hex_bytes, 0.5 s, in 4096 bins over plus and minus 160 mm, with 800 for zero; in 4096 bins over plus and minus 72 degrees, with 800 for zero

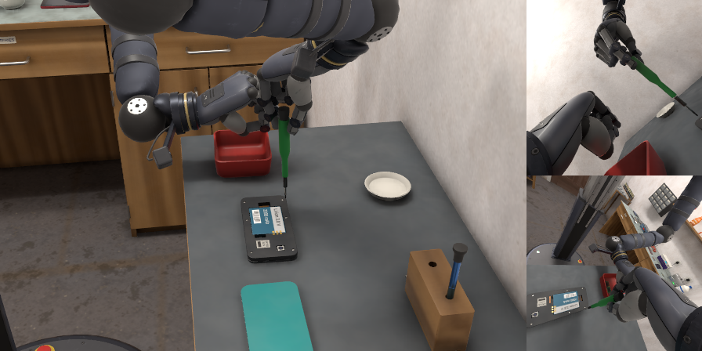R 29 469 829, 3 99 12, -80 -5 59, 0, tips 13 38 124, 17 62 125, 7 45 62, -10 43 56, -22 42 51. L 31 528 946, 85 49 16, -51 86 8, 0, tips 21 -44 81, 17 -48 124, 6 -44 74, -10 -40 66, -23 -38 60. Base. Camera 1489, 0 56 83, 100 1 0

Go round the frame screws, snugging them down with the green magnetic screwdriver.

800800800800800800FFF8008008008008008008008008008008008008087E680B800800800800800800FFF800800800800800800800800800800800800800800800800800800
